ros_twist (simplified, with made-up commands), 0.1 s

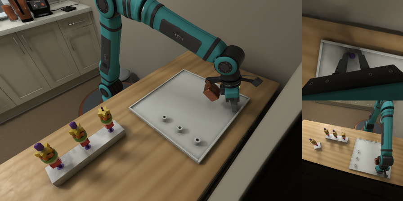R 816 249 24, 30 17 -94, 50 -87 0, 31. Camera 974 -306 540, -58 42 -70, 63 77 -6

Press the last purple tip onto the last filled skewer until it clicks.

twist: {linear: {x: 0.000, y: 0.004, z: 0.004}, angular: {x: 0.00, y: 0.00, z: 0.00}}
gripper: {position: 0.000}
